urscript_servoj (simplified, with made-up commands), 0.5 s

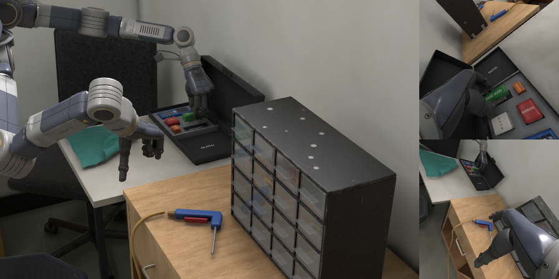R joints 78 72 -40 65 85 -111 -64, 407 -523 225, 0 0 -100, 67 74 0, 96, tips 15 -12 123, 23 106 124, 6 106 125, -10 40 66, -22 39 60. L joints 17 73 -79 38 104 -64 -63, 639 77 42, -1 0 -100, -28 96 0, 17, tips 15 -29 124, 24 -61 125, 6 -61 126, -10 -43 56, -22 -42 51. Torso joints 553. Base. Camera 314 -1838 996, 17 86 -48, 98 -19 0
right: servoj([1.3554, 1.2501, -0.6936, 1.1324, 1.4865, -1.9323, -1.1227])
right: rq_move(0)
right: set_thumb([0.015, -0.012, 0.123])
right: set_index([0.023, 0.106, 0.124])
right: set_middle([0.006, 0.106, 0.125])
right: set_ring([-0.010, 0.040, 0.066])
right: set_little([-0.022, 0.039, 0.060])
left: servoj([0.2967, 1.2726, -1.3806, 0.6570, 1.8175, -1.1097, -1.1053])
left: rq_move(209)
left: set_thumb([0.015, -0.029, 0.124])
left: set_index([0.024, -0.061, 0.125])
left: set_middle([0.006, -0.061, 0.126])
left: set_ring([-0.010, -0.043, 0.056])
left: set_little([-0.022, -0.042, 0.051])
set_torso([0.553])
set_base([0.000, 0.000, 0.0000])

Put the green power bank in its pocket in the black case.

right: set_middle([0.005, 0.106, 0.125])
right: set_little([-0.021, 0.039, 0.060])
left: servoj([0.2910, 1.2497, -1.3695, 0.6303, 1.8150, -1.0916, -1.1447])
left: rq_move(248)
left: set_thumb([0.016, -0.045, 0.119])
left: set_index([0.023, -0.053, 0.122])
left: set_middle([0.006, -0.053, 0.122])
left: set_little([-0.022, -0.042, 0.050])
set_base([0.000, 0.000, 0.0001])
